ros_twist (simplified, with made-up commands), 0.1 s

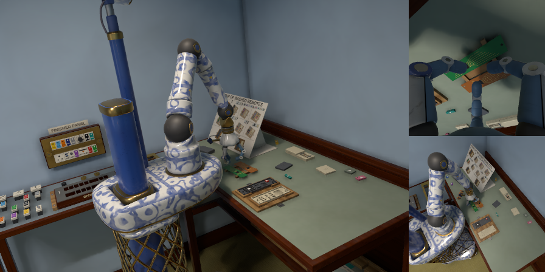R 367 115 61, 1 -1 -100, 92 40 0, 36, tips 0 -26 132, 22 13 133, -23 13 133. Base. Camera -507 -1152 760, 48 81 -34, 83 -54 -13

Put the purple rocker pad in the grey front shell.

twist: {linear: {x: -0.036, y: 0.277, z: 0.000}, angular: {x: -0.01, y: 0.07, z: 0.64}}
gripper: {position: 0.036}
thumb: {thumb_x: 0.000, thumb_y: 0.000, thumb_z: 0.000}
index: {index_x: 0.000, index_y: 0.000, index_z: 0.000}
middle: {middle_x: 0.000, middle_y: 0.000, middle_z: 0.000}
cmd_vel: {linear: {x: 0.000, y: 0.000}, angular: {z: 0.00}}
